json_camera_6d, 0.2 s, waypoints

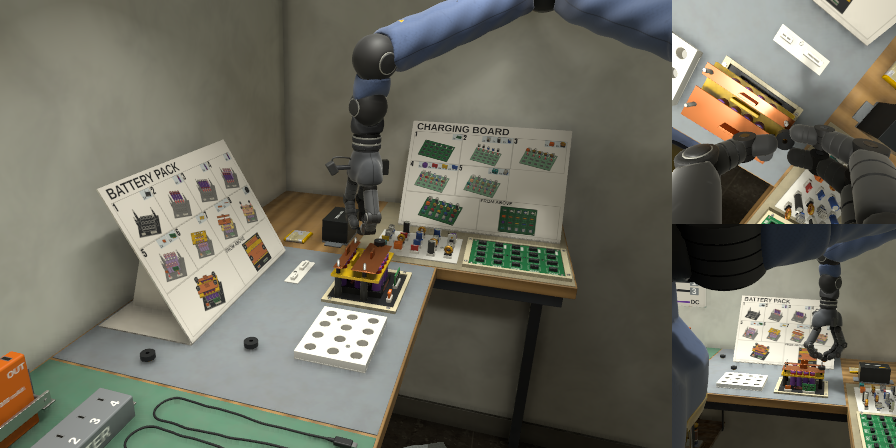R 57 12 1147, -2 94 35, -23 -35 91, 12, tips 0 -19 159, 15 16 160, -15 15 160. Base. Camera 1320, 1 -94 -35
{"arm": {"position": [0.057, 0.012, 1.147], "rotation": [-0.972, 0.060, -0.228, -0.235, -0.347, 0.908], "gripper": 0.012, "thumb": [0.000, -0.019, 0.159], "index": [0.015, 0.016, 0.160], "middle": [-0.015, 0.015, 0.160]}, "base": [0.000, 0.000, 0.000]}

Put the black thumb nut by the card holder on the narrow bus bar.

{"arm": {"position": [0.052, 0.013, 1.146], "rotation": [-0.972, 0.061, -0.228, -0.235, -0.347, 0.908], "gripper": 0.000, "thumb": [0.000, -0.014, 0.156], "index": [0.015, 0.012, 0.158], "middle": [-0.015, 0.012, 0.159]}, "base": [0.000, 0.000, 0.000]}
